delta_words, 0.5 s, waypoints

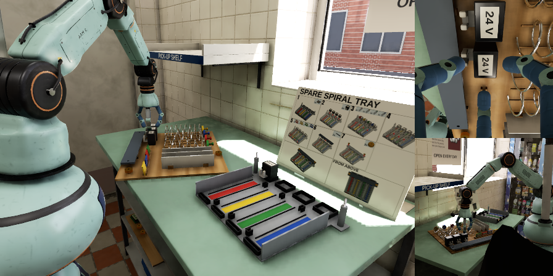R -258 354 1109, 0 100 0, 92 1 -39, 50, tips 0 -33 146, 29 17 147, -28 17 146. Base. Camera 451, 0 35 94, 100 0 0

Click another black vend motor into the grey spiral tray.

R right 3 down 35 near 2 tipaway 0 close 1t500500500i500500500m501500499 B500500500
